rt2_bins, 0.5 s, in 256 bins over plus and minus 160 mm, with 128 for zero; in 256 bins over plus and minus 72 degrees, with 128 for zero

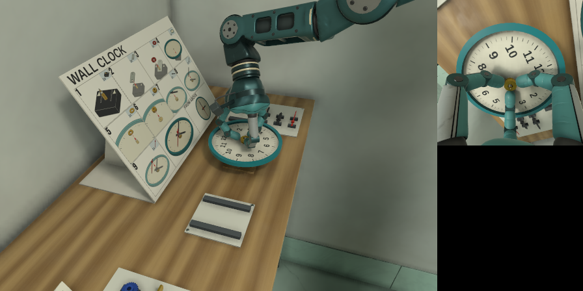R 396 368 911, -1 1 -100, 100 -1 -1, 22, tips 0 -19 136, 17 10 137, -17 10 137. Base. Camera -207 576 1354, 79 -19 -58, -24 -97 -2

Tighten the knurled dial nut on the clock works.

0 128 129 127 128 128 116 235 128 132 128 124 126 128 132 125 128 128 128 128
